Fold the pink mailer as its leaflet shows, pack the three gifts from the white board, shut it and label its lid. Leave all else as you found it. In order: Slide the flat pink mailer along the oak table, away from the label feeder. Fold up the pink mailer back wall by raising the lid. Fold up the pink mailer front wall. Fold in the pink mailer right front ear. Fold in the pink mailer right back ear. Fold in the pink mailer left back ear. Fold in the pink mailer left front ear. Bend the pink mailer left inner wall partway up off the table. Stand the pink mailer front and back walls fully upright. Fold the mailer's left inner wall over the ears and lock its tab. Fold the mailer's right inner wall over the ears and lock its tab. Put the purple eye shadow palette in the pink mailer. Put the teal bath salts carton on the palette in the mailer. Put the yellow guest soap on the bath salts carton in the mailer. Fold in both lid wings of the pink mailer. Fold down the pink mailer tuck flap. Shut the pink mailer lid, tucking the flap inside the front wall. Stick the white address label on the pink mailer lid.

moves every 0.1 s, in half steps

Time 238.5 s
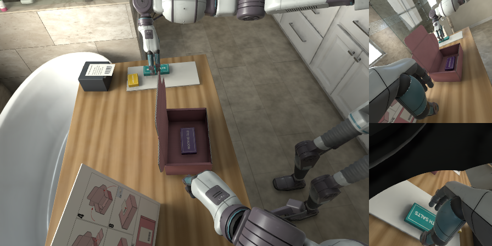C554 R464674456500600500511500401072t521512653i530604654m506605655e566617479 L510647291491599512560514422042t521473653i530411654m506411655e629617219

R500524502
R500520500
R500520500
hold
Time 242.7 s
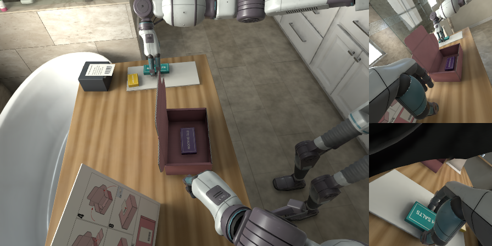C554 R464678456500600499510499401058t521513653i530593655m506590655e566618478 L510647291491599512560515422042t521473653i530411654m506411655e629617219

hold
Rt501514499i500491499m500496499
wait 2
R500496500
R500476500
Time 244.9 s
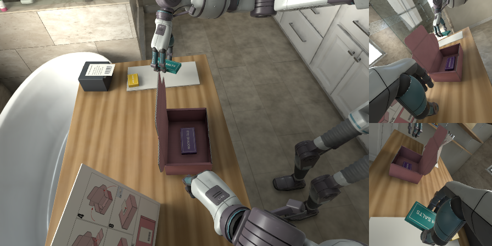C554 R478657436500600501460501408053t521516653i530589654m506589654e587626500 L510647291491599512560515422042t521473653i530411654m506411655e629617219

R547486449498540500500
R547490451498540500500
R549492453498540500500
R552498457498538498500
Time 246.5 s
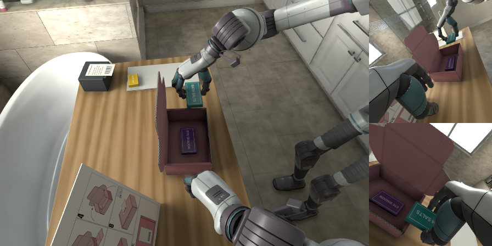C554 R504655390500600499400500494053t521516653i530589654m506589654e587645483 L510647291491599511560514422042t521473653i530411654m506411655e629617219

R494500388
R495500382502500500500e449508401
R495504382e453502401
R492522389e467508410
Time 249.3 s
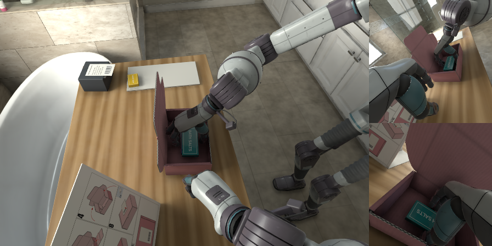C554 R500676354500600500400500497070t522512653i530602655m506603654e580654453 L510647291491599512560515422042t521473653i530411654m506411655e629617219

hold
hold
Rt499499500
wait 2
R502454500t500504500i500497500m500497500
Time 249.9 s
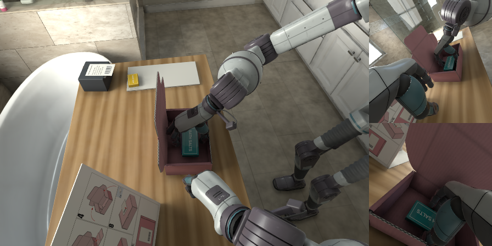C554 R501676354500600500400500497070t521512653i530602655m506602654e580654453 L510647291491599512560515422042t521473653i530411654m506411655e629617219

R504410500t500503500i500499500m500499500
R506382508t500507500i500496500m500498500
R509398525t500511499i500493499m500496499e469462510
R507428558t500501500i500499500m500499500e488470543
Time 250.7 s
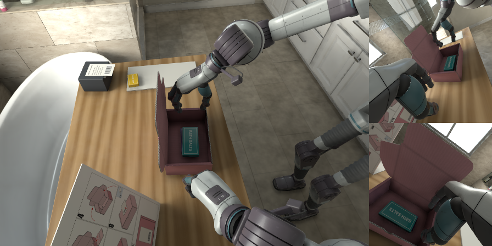C554 R503652376500600500400500497061t521517653i530599655m506599654e579646470 L510647292491599512560515422042t521473653i530411654m506411655e629617219

R508504613500494498500
R508502613500494498500
R504504614e555472597
R490502612500496500500
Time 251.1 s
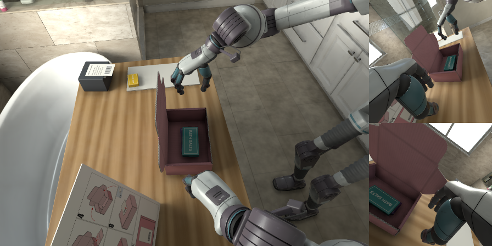C554 R504653399500600500400500493061t521517653i530599655m506599654e590643489 L510647291491599512560515422042t521473653i530411654m506411655e629617219

R472502607500496500500
R445502591500494500500
R422502576500494500500
R406502565
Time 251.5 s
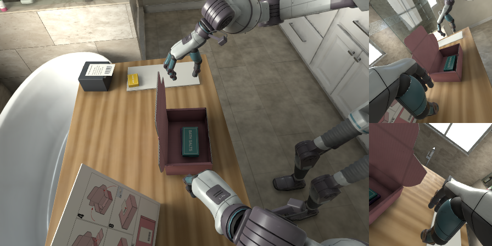C554 R495653418500600500401500489061t521517653i530599655m506599654e595637500 L510647291491599512560515422042t521473653i530411654m506411655e629617219

R403506559500496500500
R399514550500496502500
R397520542500494502500
R396528534
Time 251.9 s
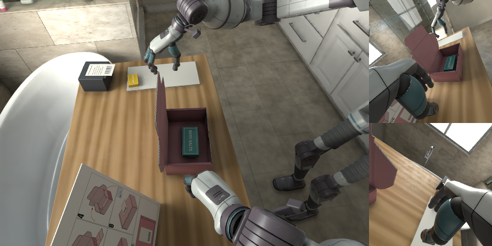C554 R475656429501600499401501486061t521517653i530599655m506599654e590634497 L510647291491599511560514422042t521473653i530411654m506411655e629617219

R394530530502496502500e454488461
R392532528502496502500
R392530528500496504500
R394532528500496504500
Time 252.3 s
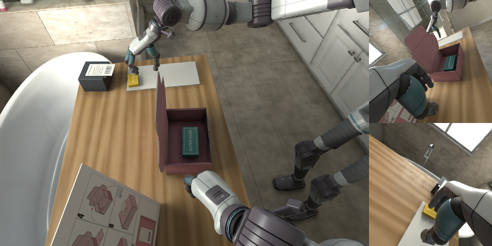C554 R453662435501600500402501483061t521517653i530599655m506599654e579631488 L510647291491599511560514422042t521473653i530411654m506411655e629617219

R402530527500496502500
R437520517502496502500
R474508503
hold
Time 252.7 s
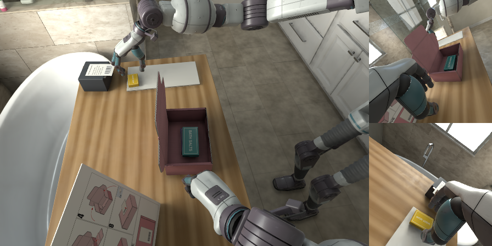C554 R440666439501600500402501480061t521517653i530599655m506599654e572628480 L510648291491599512560514422042t521473653i530411654m506411655e629617219

R502498498
hold
R496512496
R491526489500498500500
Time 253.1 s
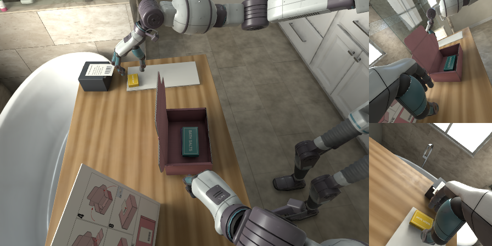C554 R440666439500600500402500480061t521517653i530599655m506599654e572628479 L510647291491599512560515422042t521473653i530411654m506411655e629617219

R489538487500496500500
R492538492
R498532500
R500526502
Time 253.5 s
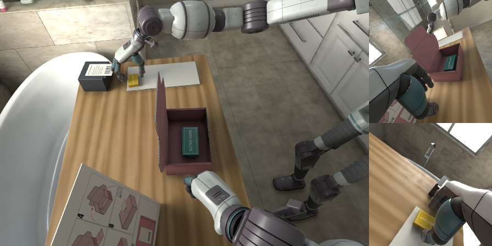C554 R438673437500600500402500478060t521517653i530599655m506597654e572630477 L510647291491599512560515422042t521473653i530411654m506411655e629617219

R500526502m500502500
R498524500
R498526500t500504500i500496500m500497500
Rt500505500i500495500m500495500
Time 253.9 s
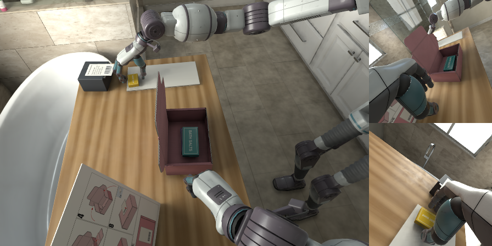C554 R439676437498600500402498478060t521518653i530598655m506597654e573633477 L511647291491599512560515422042t521473653i530411654m506411655e629617219

Ri500495500
Rt500505500i500495500m500495500
Ri500495500m500495500
Rt500505500i500495500
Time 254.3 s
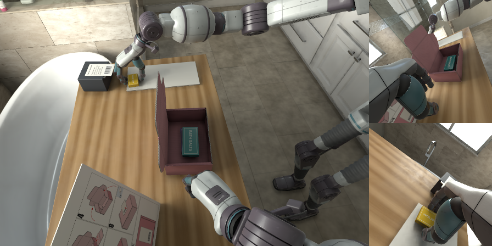C554 R439677437500600500402500478050t521521653i530591655m506591654e572632476 L510647291491599512560515422042t521473653i530411654m506411655e629617219

Rt500505500i500495500m500495500
Rt500505500i500495500m500495500
Rt500505500i500495500m500495500
Rt500503500i500499500m499500500
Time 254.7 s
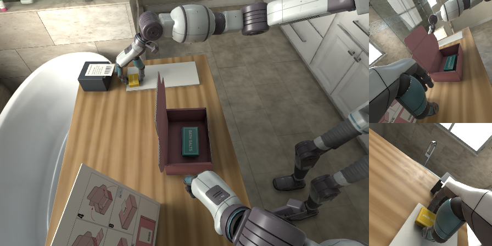C554 R438677437500600500402500478043t521523654i530587655m506586655e572632476 L510647291491599512560515422042t521473653i530411654m506411655e629617219

Rt500507499i500497499m500500499
Rt501512498i500494499m500498499
Rt501513498
Rt501514498i499492498m500495499
Ri499491498m500494499
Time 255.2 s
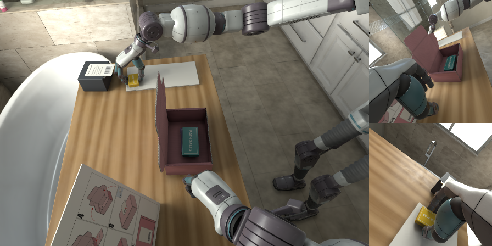C554 R438677437500600500402500478042t521525653i530587655m506587654e572632476 L510647291491599512560515422042t521473653i530411654m506411655e629617219

hold
hold
R500486500
R500466500
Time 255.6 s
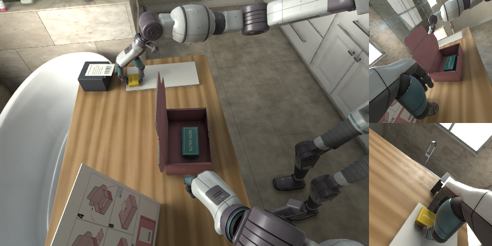C554 R439677437500600500402500478041t521525653i529586655m506586655e572632476 L510647291491599512560515422042t521473653i530411654m506411655e629617219

R500434502
R500420502e489468515
R500438500
hold
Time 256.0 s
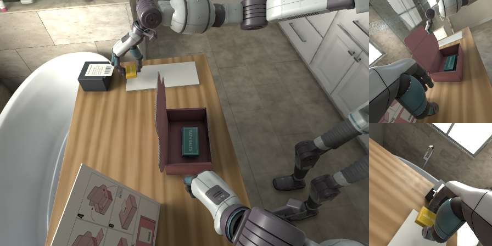C554 R438663438500600500402500479041t521525654i529586655m506586655e570627479 L510647291491599512560515422042t521473653i530411654m506411655e629617219

hold
hold
hold
R544490492500502500500
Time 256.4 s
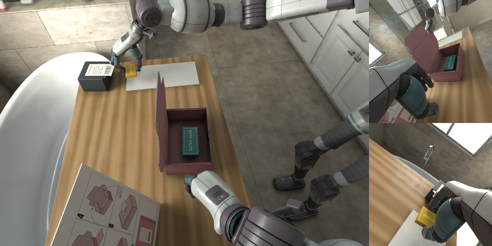C554 R438664437500600500402500479041t521525654i529586655m506586655e570627478 L510647291491599512560515422042t521473653i530411654m506411655e629617219

R589480483500506500500
R615476480500506500500
R613474478498506500500
R611476478498506498500
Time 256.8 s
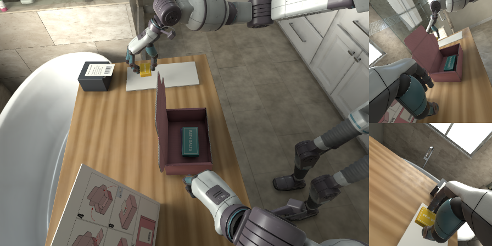C554 R458659434499600500402499482041t521525654i529586655m506586655e582632490 L510647291491599512560515422042t521473653i530411654m506411655e629617219

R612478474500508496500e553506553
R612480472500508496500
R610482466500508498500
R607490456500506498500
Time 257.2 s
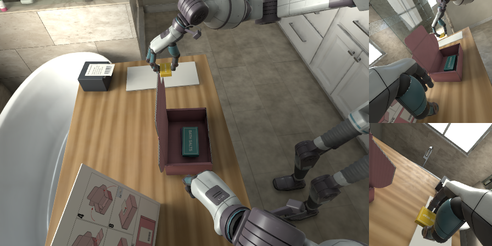C554 R480655428499600500401499488041t521525654i529586655m506586655e593634500 L510647291491599512560515422042t521473653i530411654m506411655e629617219

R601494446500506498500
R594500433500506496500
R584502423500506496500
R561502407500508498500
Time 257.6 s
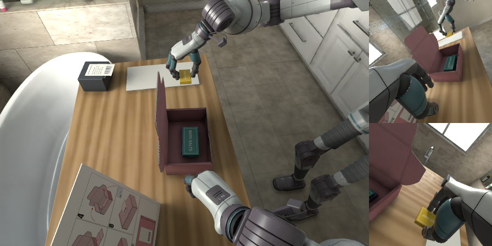C554 R499655415499600500400499492041t521525654i529586655m506586655e597638500 L510647291491599512560515422042t521473653i530411654m506411655e629617219

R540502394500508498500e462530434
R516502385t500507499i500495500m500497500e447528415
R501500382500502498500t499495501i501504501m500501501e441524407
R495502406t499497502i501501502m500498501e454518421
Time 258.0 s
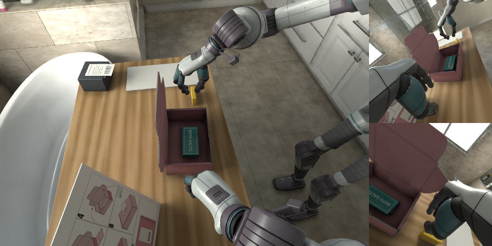C554 R504655393500600500400500496020t522538652i529577653m506580654e588644485 L510647291491599511560514422042t521473653i530411654m506411655e629617219

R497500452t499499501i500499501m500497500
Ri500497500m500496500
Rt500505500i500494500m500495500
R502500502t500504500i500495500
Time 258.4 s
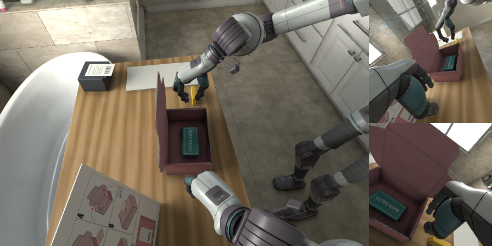C554 R504655388500600500400500496019t521537653i530576654m506577654e585645480 L510647291491599512560514422042t521473653i530411654m506411655e629617219

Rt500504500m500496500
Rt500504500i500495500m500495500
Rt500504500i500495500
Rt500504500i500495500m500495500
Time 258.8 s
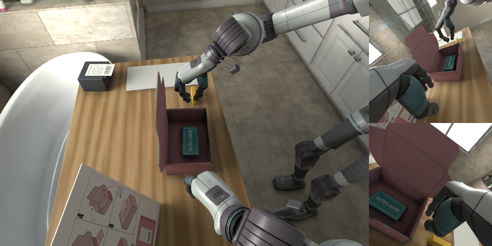C554 R504655387500600500400500496008t522542653i530570655m506571654e585645480 L510647291491599512560515422042t521473653i530411654m506411655e629617219

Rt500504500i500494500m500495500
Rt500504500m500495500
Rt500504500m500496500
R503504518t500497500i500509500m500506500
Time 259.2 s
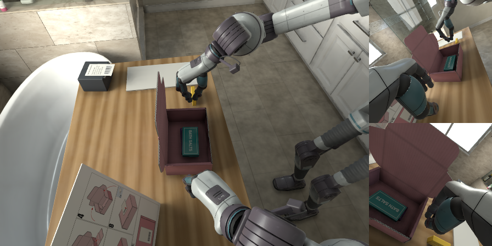C554 R504655387500600500400500496000t522547653i530565655m506566654e585645480 L510647291491599512560515422042t521473653i530411654m506411655e629617219

R507512552500498500500t500492500i500513500m500511500
R510520581t500489500i500517501m500514500
R511524593500498500500t500488500i500513500m500513500
R512536581500496500500
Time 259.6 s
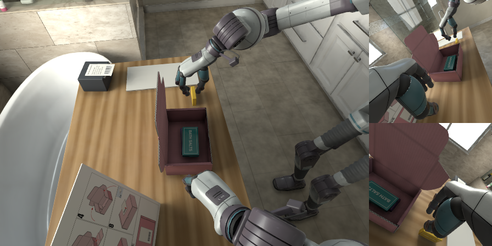C554 R505658400500600500400500495023t522537653i530581656m506579654e593644491 L510647291491599512560515422042t521473653i530411654m506411655e629617219

R508556565e557492561
R506564542500498500500
R501554520
R500542506
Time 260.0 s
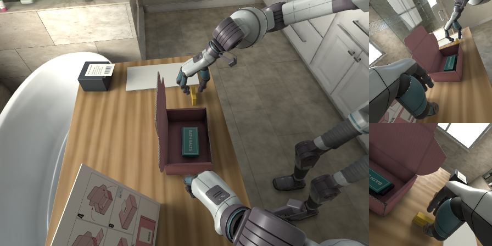C554 R507669410500600500400500493031t522532653i530584655m506584654e603644500 L510647291491599512560515422042t521473653i530411654m506411655e629617219

R500536500
R494530500t500498500i500501500m500502500
R484516497
R476506499
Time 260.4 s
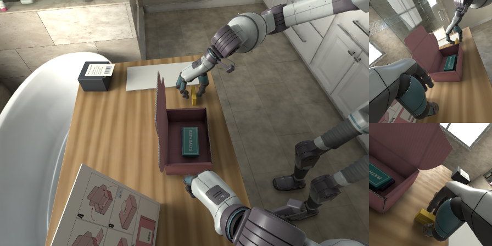C554 R505675410500600500400500493034t522531653i530585655m506585654e604646499 L510647291491599512560515422042t521473653i530411654m506411655e629617219

R474502499i500501500
R478502497t500497500i500503500m500503500
R486502497t500494500i500507500m500506500
R494502500t500490500i500510500m500509500
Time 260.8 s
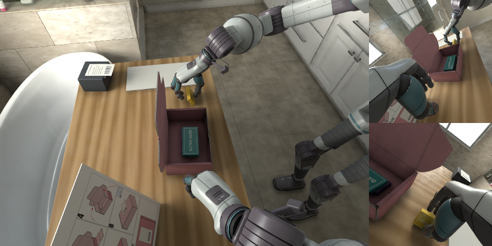C554 R501675410500600500400500493039t521528653i530588655m506588654e601646497 L510647291491599512560514422042t521473653i530411654m506411655e629617219

R496502502t500489500i500511500m500511500
R494502500t500491500
R494502500
R494504500
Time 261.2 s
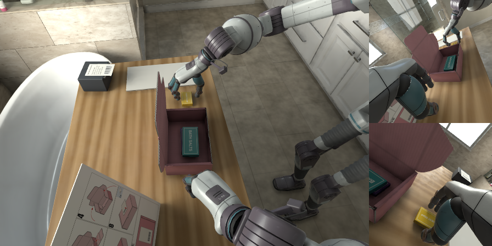C554 R500676410500600500400500493061t521517653i530598655m506599654e601646496 L510647291491599512560515422042t521473653i530411654m506411655e629617219

R494502500
R496502500
hold
hold
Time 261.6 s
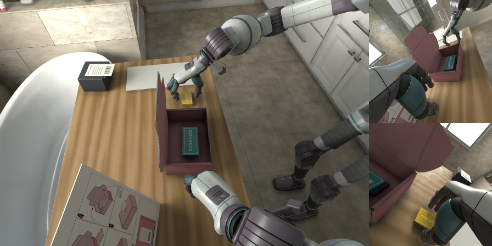C554 R499676410500600500400500493062t521517653i530599655m506599654e601646496 L510647291491599512560515422042t521473653i530411654m506411655e629617219

hold
R500508498
R500516498
R502522498
R500518500
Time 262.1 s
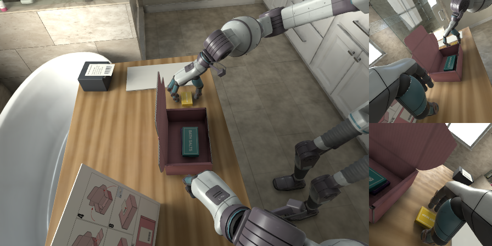C554 R499679409500600500400500493062t521517653i530599655m506599654e602647495 L510647291491599512560515422042t521473653i530411654m506411655e629617219

R500512500
hold
Ri500501500
Rt500505500i500496500m500497500
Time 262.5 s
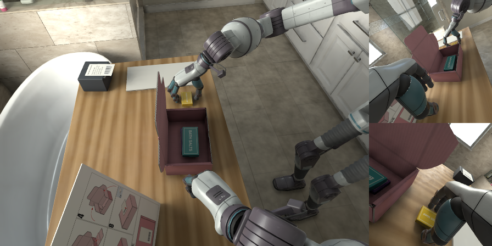C554 R499679409500600500400500493062t521516653i530598655m506599654e602647495 L510647291491599512560515422042t521473653i530411654m506411655e629617219

Rt500506500i500495500m500495500
R502506500
Ri500494500m500495500
Rt500504500i500494500m500495500
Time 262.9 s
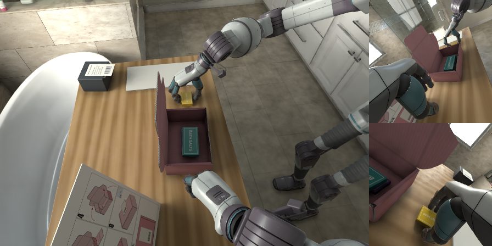C554 R499679409500600500400500493053t521520653i530594655m506593654e602647495 L510647291491599512560515422042t521473653i530411654m506411655e629617219

Rt500504500i500494500m500495500
R500508500t500504500i500494500m500495500
Rt500505500i500493500m500495500
Ri500493499m500495500
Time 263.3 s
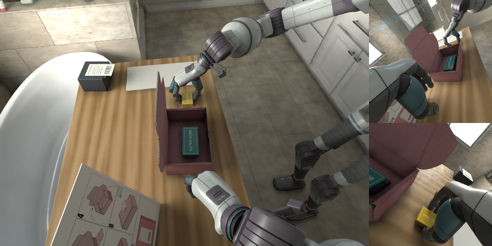C554 R499679409500600500400500493045t521522653i530588655m506587654e602647495 L510647291491599512560515422042t521473653i530411654m506411655e629617219

Rt500505500i500493499m500495500
Rt500501500i500498499m500499500
Rt501506499i500495499m500499499
Rt501512498i500492498m500498498
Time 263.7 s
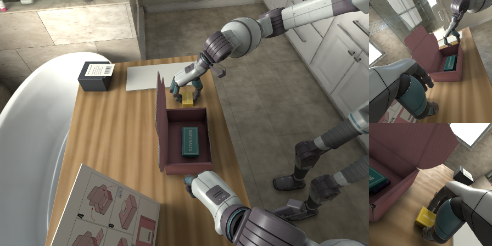C554 R499679409500600500400500493043t521523653i530586655m506586654e602647495 L510647291491599512560515422042t521473653i530411654m506411655e629617219

Rt501516498i500490498m500496499
Rm500496499
Rt501515498
Ri499490498m500495499
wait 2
R500492502
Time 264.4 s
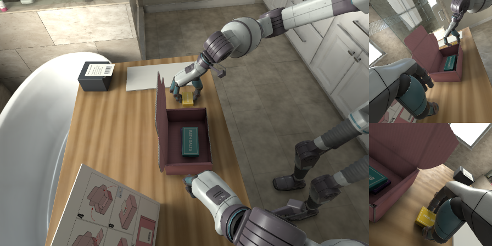C554 R499679409500600500400500493041t521524653i530585655m506585654e602647495 L510647291491599512560515422042t521473653i530411654m506411655e629617219

R500476502
R502456500e488482507
R508444498
R512440501
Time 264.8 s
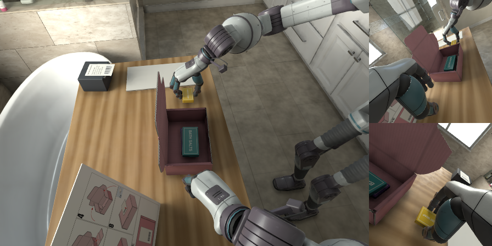C554 R500672409500600500400500493041t521524653i529586655m506586654e600645496 L510647291491599512560515422042t521473653i530411654m506411655e629617219

R512446501
R508464500
hold
hold
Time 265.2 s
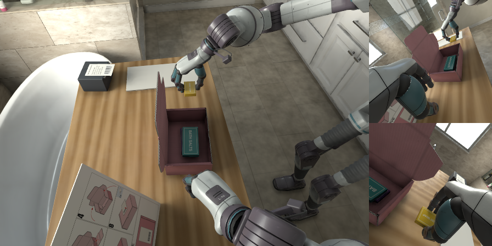C554 R502665409500600500400500493041t521524653i529586655m506586654e598643497 L510647291491599512560515422042t521473653i530411654m506411655e629617219

hold
hold
R509470476
R517442453
